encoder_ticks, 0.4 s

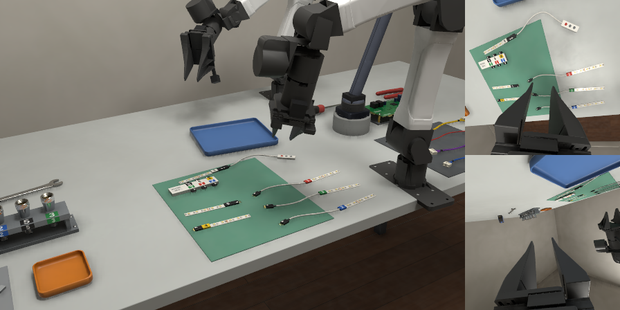R joints -1 -21 141 -2 43 -23, 389 -192 150, 62 72 -32, -77 64 -3, 34. L joints 9 -7 112 64 82 76, 318 191 123, 15 -17 -98, -90 39 -20, 34. Camera 752 985 520, -33 -83 -44, -92 38 -2
2039,1805,3656,2023,2540,1789,34,2153,1973,3327,2780,2980,2913,34

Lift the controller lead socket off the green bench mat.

2168,1842,3648,2012,2586,1354,34,2390,2133,3191,2727,3191,2805,35
